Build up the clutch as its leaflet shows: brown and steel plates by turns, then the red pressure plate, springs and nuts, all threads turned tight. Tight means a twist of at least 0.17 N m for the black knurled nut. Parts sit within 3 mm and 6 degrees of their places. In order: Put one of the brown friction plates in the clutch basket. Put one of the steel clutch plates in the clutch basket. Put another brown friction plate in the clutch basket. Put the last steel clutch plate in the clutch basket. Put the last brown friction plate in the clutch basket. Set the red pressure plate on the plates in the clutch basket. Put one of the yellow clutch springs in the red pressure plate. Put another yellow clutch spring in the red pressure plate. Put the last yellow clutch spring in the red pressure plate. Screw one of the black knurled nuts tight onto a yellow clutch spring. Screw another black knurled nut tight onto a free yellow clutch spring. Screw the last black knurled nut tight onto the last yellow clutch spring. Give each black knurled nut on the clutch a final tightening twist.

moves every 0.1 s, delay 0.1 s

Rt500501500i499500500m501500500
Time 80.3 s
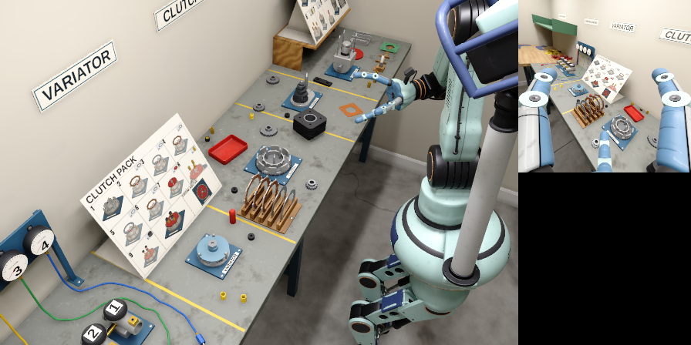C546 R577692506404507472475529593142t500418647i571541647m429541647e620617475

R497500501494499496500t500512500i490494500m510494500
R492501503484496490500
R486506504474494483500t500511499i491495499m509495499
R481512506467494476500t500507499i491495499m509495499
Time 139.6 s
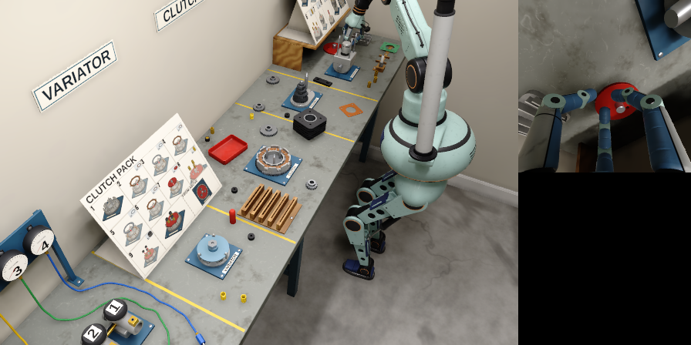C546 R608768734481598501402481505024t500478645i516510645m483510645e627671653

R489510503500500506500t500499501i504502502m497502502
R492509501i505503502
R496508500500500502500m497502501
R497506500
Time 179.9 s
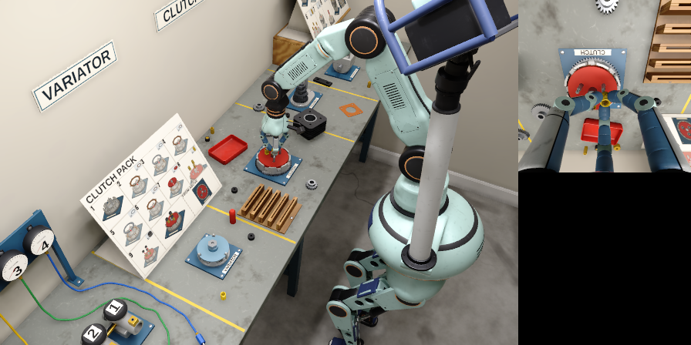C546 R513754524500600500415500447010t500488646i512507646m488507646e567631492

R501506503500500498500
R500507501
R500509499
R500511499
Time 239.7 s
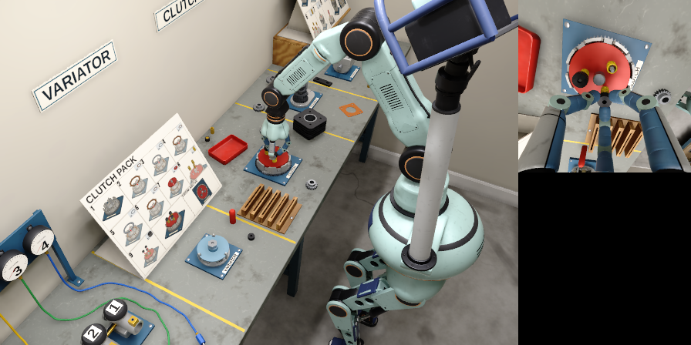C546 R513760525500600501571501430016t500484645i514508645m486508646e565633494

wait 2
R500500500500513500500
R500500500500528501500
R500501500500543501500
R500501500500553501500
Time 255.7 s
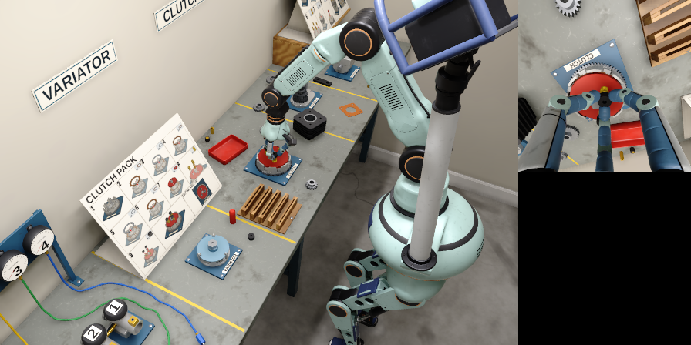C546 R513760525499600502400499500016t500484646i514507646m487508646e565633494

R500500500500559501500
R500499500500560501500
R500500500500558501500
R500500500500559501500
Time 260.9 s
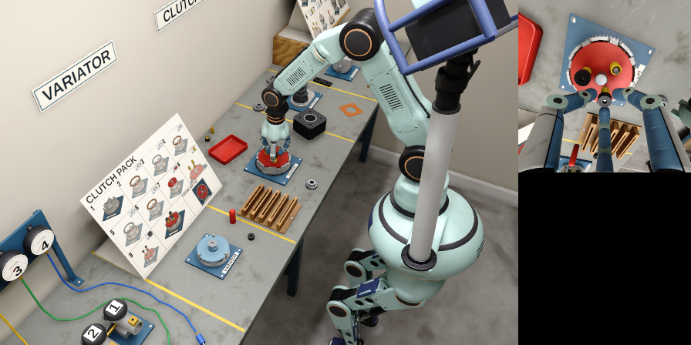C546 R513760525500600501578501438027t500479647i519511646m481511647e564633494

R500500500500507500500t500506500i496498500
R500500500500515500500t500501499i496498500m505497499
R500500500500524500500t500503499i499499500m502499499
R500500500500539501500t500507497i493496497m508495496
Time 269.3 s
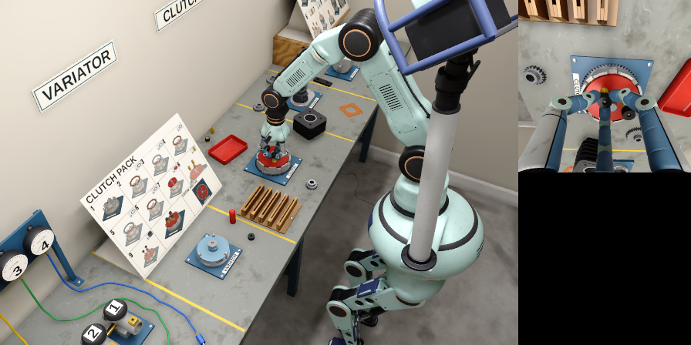C546 R513761525500600502450498586015t500484646i514508647m487508646e564634494

R500499500500531501500
R500499500500530501500i478491487m518487488
R499499500500530500500
R499499500500530500500
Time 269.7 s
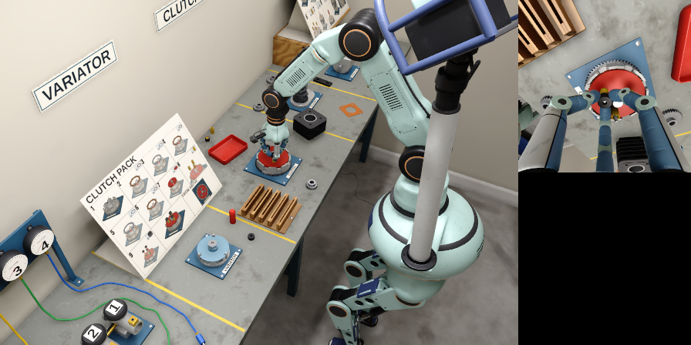C546 R513761525500600502494498600015t500484646i514507647m487509646e564634494

R500499500500530501500
R500499500500528501500
R499499500500521500500i478492487m517485488
R499499500500515500500
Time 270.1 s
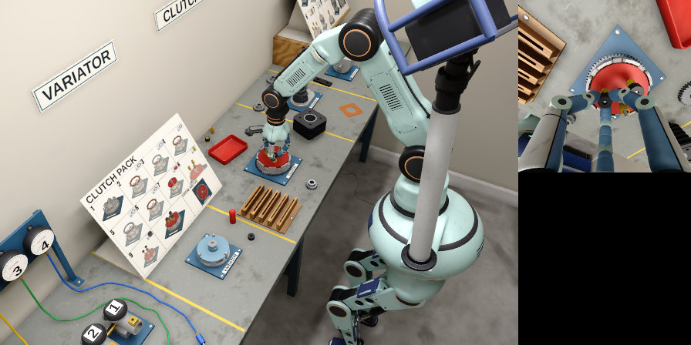C546 R513761525500600501535499594016t500484646i515507647m488509646e564634494

R500499500500511500500
R500500500500495500500i477493487m516484488
hold
hold
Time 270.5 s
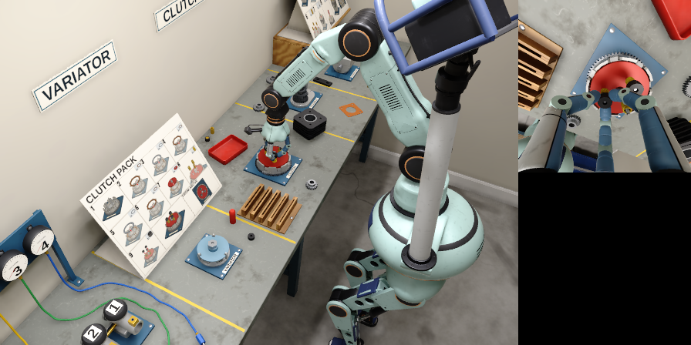C546 R513761525500600501538499592015t500484646i514508647m487509646e564634494

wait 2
R500499500t500508496i488496494m509492494
R500497500t500499500i499500500m501500500
R500490500t500498500i502501500m498501500
R500482498500499500500t500496500i503502500m497502500
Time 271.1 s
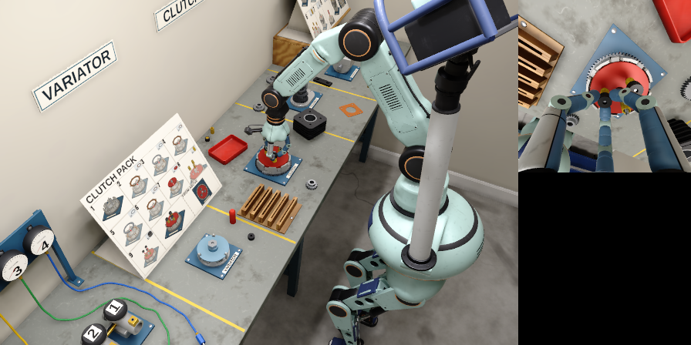C546 R513761525500600501538499593018t500483647i516508647m486509647e564634494

R498471489502490503500t500490499i509505499m491504499
R495466478505479507500t500488500i510507500m489506500
R493466467508470513500i508505500m491504500
R491469458511464519500
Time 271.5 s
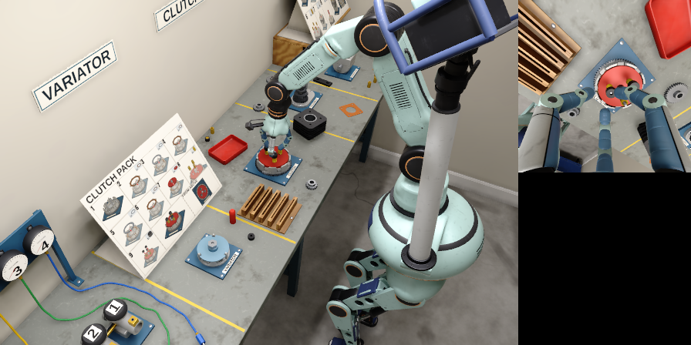C546 R511748519492599506518496598038t500472646i523513647m478514646e572627488

R490475454514462521500
R490479454515462520500
R489483453515460515500m499500500
R488486452515459510500
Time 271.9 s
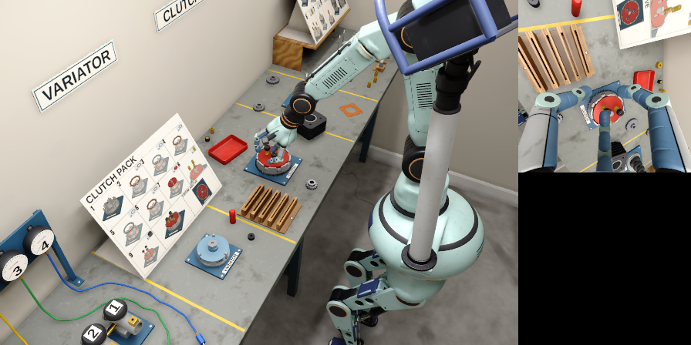C546 R506737499458590512466473590044t500470646i526515647m475515646e589618476

R487491450515458505500
R486495447515457501500
R485503447515457498500
R485512447515457497500
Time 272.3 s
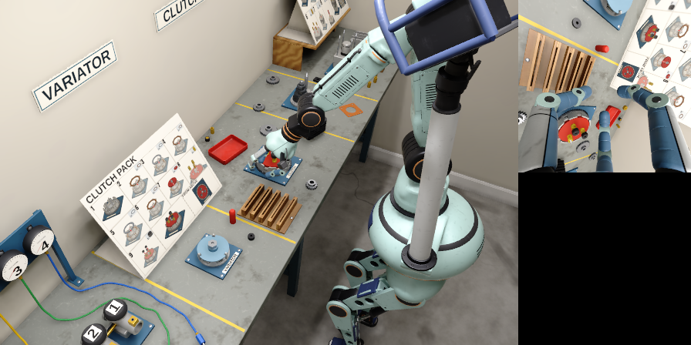C546 R500733478448586502424453545044t500470646i526515647m474515647e594616473

R486521452514458492500
R487529458513459486500
R489536465512460481500
R491541473512462479500
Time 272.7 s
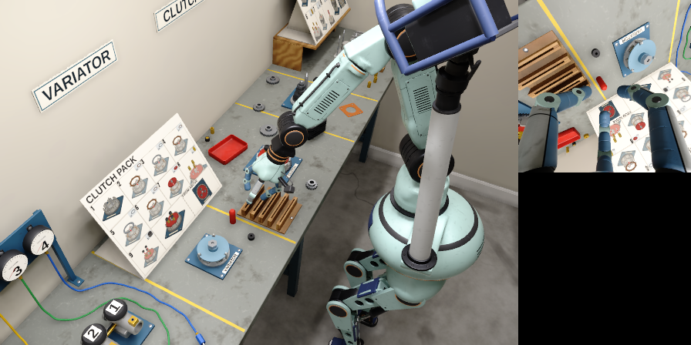C546 R495744458464593493409463482044t500470646i526515647m474515647e580620471

R493546481512464479500
R494548488511467481500
R496543493507473487500
R499535497503480493500
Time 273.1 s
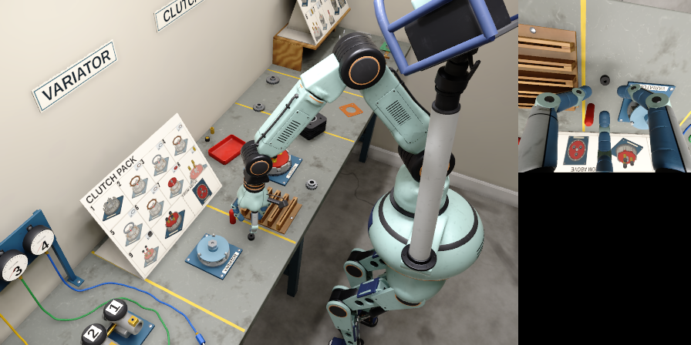C546 R493764451496600499425496434044t500470646i526515647m474515647e556634464

R501524500501489497500
R500514500
R500507500
hold
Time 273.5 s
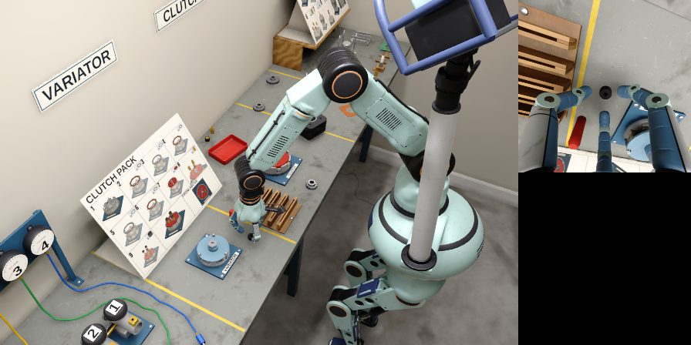C546 R494773450501600500435501424044t500470646i526515647m474515647e547642462

hold
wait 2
R499504499t500504500i495497500m504498500
R499508498
R500510498t500504500i495497500m504498500
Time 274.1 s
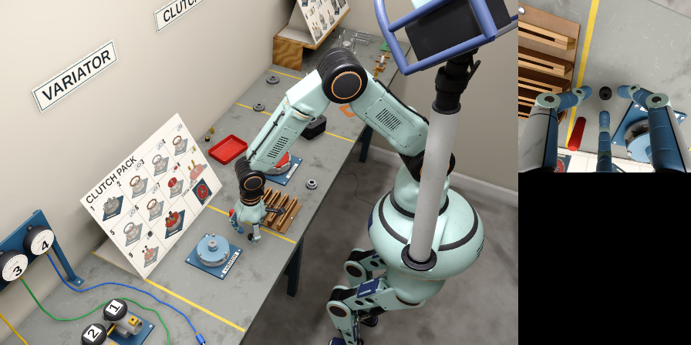C546 R493774450500600500434500424043t500471646i525514647m474515647e547643462

R500509499t500504500i495497500m504498500
R500506500t500504500i495497500m504498500
Rt500504500i495497500m504498500
Rt500504500i495497500m504498500
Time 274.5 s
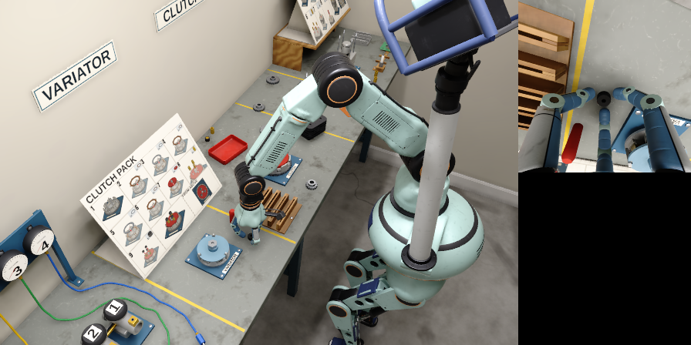C546 R493778450500600500434500424030t500476646i519511647m479512647e545645462

Rt500504500i495497500m504497500
Rt500504500i495497499m504497500
Rt500504500i494497499m504497500
Rt500499500i499500499m502499500
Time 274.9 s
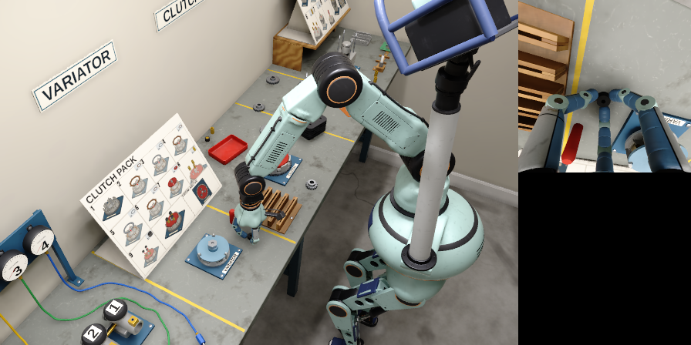C546 R493778450500600500434500424020t500481647i514508647m484509647e545645462

R500499500t500504498i493496497m506497497
R500492500t500510496i488493493m512493493
R500482501500499501500t500514494i483490490m517491490
R503468504499495503500m516491491
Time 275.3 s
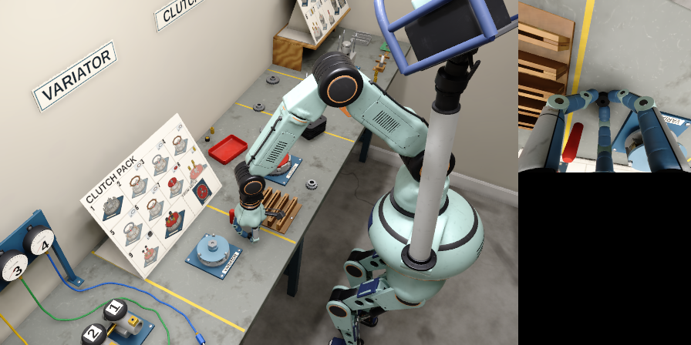C546 R493776450500600500434500424017t500481646i512507647m485508646e545644462

R508455509499489507500i485491491m515491491
R515450517498485513500
R521450525497482519500
R525454533501480522500
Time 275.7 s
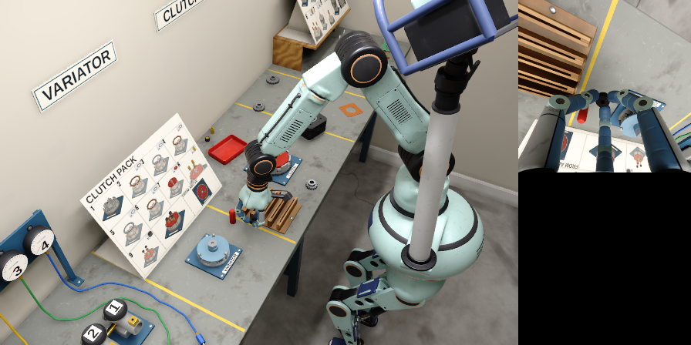C546 R496759454489599498446492416016t500482646i511507646m486509646e560631466

R527460539507479523500m514490492
R528468544513478519500
R527477548518478513500
R524487553520478505500
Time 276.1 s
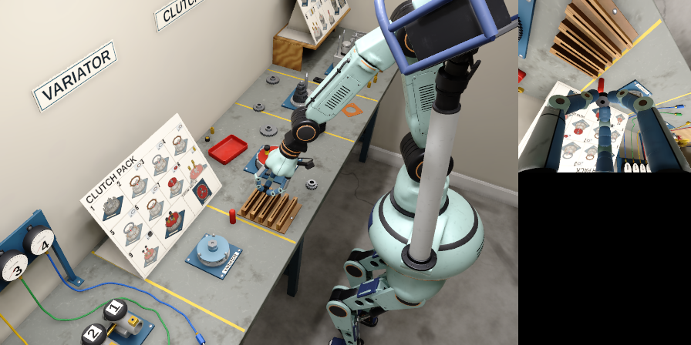C546 R507741470459591497479487403016t500482646i511507646m486508646e589618472

R520497557520478498500
R516507560518478489500
R511514560515478482500
R506520561509478477500
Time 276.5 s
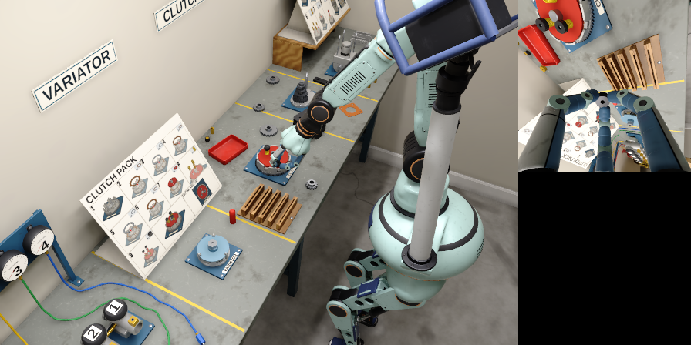C546 R516738493458591508512514402016t500482646i511507646m486508646e597616473

R503523560504478475500i486490491
R501524559499479476500
R499522556496482481500t500513493m513489491
R499518549496485487500
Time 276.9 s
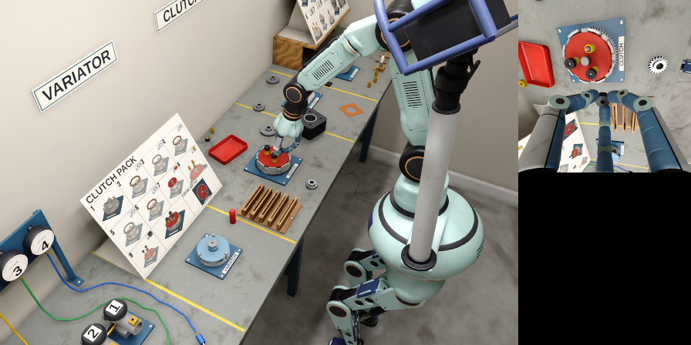C546 R519747519488599505548511413016t500482646i512506646m486508646e579623485

R499514538498489493500
R499512522500494497500
R499511508
R500507501
